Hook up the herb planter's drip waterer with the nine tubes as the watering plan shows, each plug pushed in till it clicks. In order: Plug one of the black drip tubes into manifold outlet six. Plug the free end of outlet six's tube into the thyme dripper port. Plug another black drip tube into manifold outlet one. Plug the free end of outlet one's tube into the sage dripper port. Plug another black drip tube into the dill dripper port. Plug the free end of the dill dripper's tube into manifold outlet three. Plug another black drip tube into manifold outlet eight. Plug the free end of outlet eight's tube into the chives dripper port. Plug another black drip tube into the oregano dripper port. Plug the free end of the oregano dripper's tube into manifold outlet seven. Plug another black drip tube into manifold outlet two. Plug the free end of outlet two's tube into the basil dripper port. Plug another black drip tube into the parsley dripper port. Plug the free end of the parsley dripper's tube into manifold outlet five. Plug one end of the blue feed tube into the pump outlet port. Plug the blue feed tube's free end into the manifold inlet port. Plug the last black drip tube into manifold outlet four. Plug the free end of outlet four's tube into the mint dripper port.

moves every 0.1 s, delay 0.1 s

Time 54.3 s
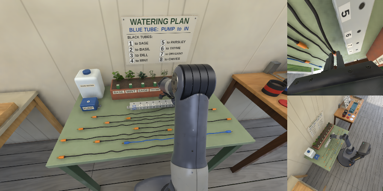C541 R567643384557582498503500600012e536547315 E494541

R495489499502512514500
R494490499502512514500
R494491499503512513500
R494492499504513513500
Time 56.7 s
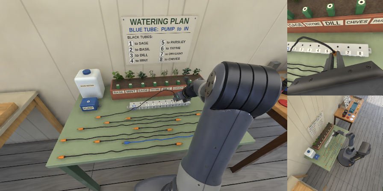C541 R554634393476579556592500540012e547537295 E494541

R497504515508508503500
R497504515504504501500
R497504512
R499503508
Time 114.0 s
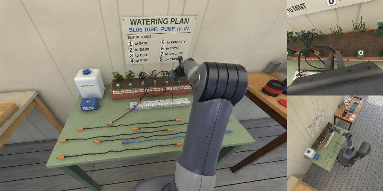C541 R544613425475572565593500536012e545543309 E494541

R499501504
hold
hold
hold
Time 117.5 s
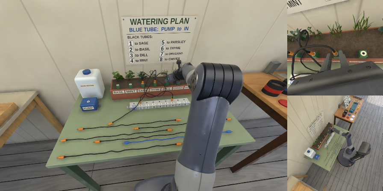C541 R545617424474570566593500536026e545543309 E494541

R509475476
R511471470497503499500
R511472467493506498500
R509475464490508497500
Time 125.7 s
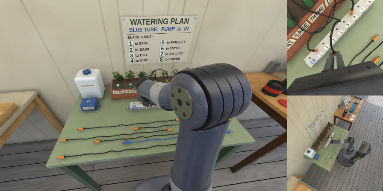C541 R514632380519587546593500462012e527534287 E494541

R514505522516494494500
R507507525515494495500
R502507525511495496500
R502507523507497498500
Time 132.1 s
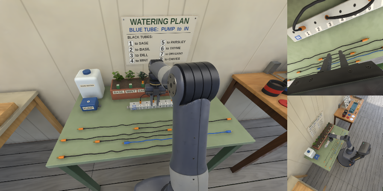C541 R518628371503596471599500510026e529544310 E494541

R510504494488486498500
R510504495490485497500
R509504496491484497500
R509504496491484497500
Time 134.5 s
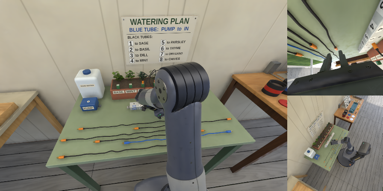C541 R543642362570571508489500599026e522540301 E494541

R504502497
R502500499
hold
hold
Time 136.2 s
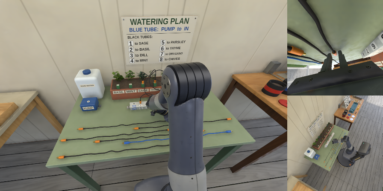C541 R555652363570571508488500599023e526543308 E494541

R500500500500500500478
hold
hold
hold
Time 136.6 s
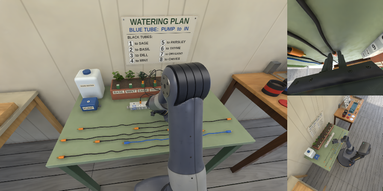C541 R555652364570570508488500599013e526543309 E494541

hold
hold
R502492501500500501500
R504484503500501502500
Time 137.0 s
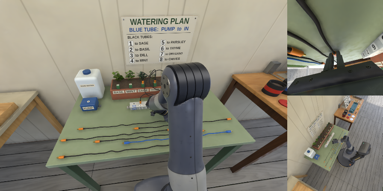C541 R556651364570571508488500599012e526543308 E494541

R505482505500506507500
R506482507500510511500
R507484508500512514500
R507486508500512514500
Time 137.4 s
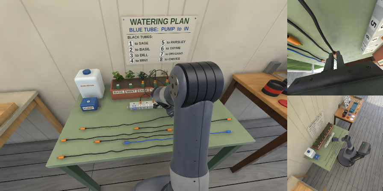C541 R558643367559581500501500600012e531540304 E494541

R508489509501512514500
R509490510502512514500
R510491510502512513500
R510492510503512513500
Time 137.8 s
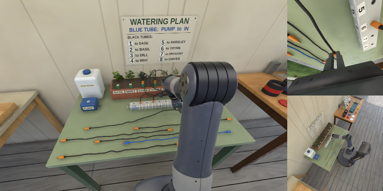C541 R562639371540591492519500598012e537540304 E494541

R510493510504513514500
R511493510504512514500
R512494510505512513500
R511495510505512512500
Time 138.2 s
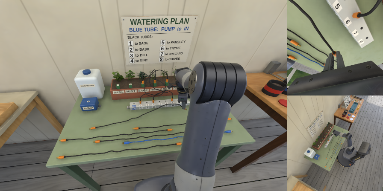C541 R566636376519598492538500593012e543541305 E494541

R511495510506512513500
R511496510507512512500
R511497509508512511500
R510497510508513512500
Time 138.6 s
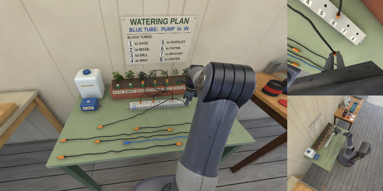C541 R571634381500600501554500584012e549542306 E494541

R509497510508512512500
R509497510509512511500
R508497510509512510500
R507498510510512510500
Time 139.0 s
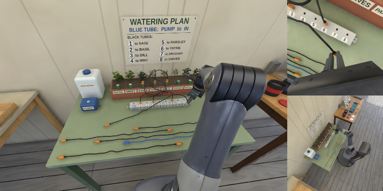C541 R575633385484598515569500572012e554543305 E494541

R506500511510512509500
R505500510511512509500
R503500510511512509500
R502500510511513508500
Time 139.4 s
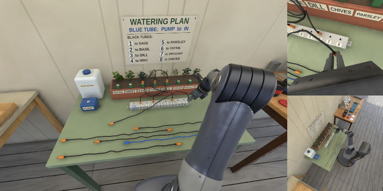C541 R577633390475591534581501558012e557542303 E494541

R500502510512513507500
R499502509513512507500
R498502509513512506500
R498503509512511505500
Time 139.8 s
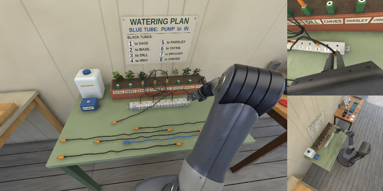C541 R577634395475580555591500542012e557541301 E494541

R498504513511510505500
R498505516508508504500
R497505515504504502500
R496504512502501500500
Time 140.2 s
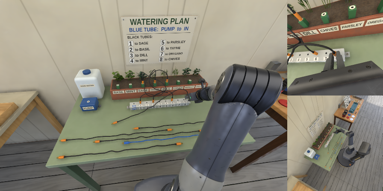C541 R576637401477571567595501531012e558543303 E494541

R497502508
R499501504
hold
R500499500
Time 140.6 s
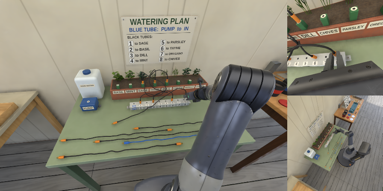C541 R575638404478571567595501531012e558544305 E494541

hold
hold
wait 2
R500502500
R500504500500500501500
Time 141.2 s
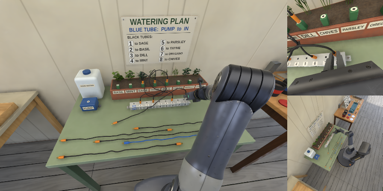C541 R575638404478571567595501531012e558544305 E494541

R500505499
R500505499
R500506499
R500505500
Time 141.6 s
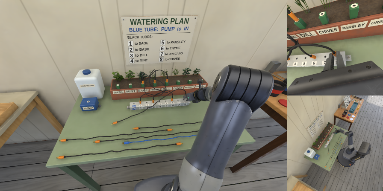C541 R575640404477571567595501531012e559545307 E494541

R500504500
R500504500
hold
hold
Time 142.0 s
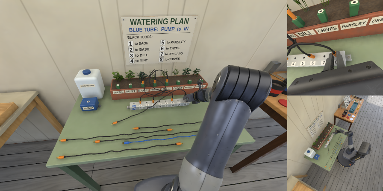C541 R575641404477570567595501531012e559545307 E494541

hold
R500505500
R500509500
R500510499
R500512499
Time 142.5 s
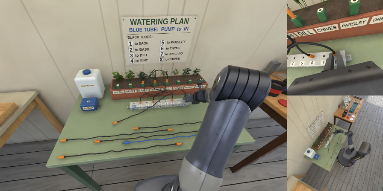C541 R575642404477570568595501531012e560546308 E494541

R500512499
hold
R500506500
R500503500
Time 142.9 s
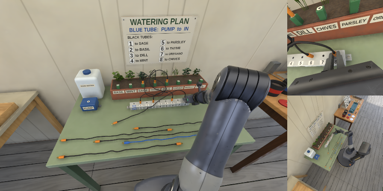C541 R575644404477569568595501531012e560546309 E494541

R500502500
hold
hold
R500501499
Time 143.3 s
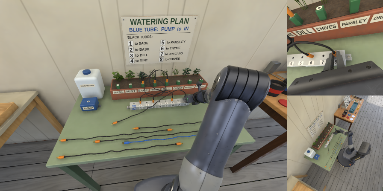C541 R575643404477570567595501531012e560546308 E494541

R500500499499500500514
hold
hold
hold
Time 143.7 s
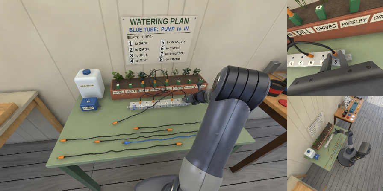C541 R575644404477571567595502531026e560546308 E494541

R500498499
R502494494
R504488488
R506480480500501500500
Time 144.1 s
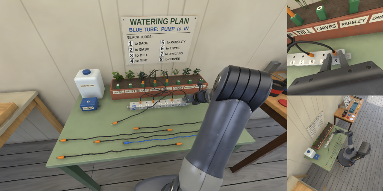C541 R576641401477571567595502531026e559544305 E494541

R508475475498502500500
R508473470493506498500
R506476468488510497500
R497485468486512497500
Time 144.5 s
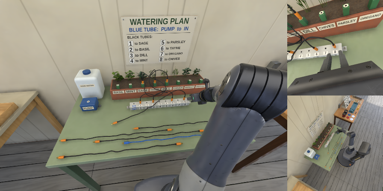C541 R579630389484577562597502523026e554537293 E494541

R486494470485513498500
R474500477485513498500
R465502484485513498500
R461503490485513499500
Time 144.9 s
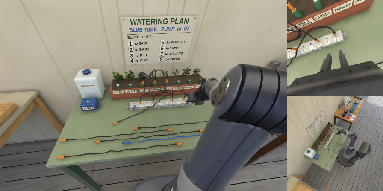C541 R569629379497589545600502503026e545533285 E494541

R461502492486513501500
R461502493486513501500
R460503493486513502500
R460503493485514503500
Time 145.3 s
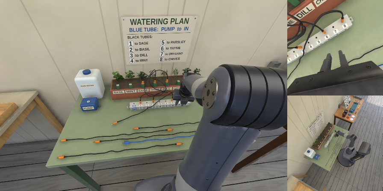C541 R552630376503597525598501483026e540534287 E494541

R461503493485513504500
R461503494486513504500
R461502494487513505500
R460502494487513506500
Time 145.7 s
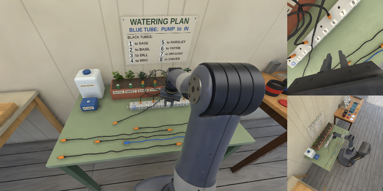C541 R534632373501600503593500463026e536536295 E494541

R460503494487513507500
R460503494487512507500
R461503494488512508500
R460503494488513509500
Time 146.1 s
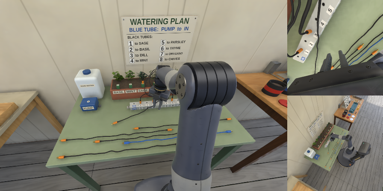C541 R517633370490598485584500446026e532540303 E494541

R461503494488513509500
R462503494489513509500
R462504494490513510500
R462505494490512511500
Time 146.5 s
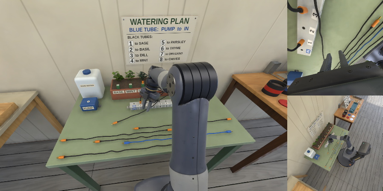C541 R499635368473592472571500430026e528543309 E494541

R462507495490513511500
R463507495491513511500
R463508495492513512500
R465509495493512512500
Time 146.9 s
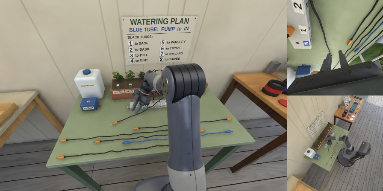C541 R482638365452581467556499417026e525547314 E494541

R469509495494512512500
R473507495496509509500
R478506496497506506500
R485504497499503504500
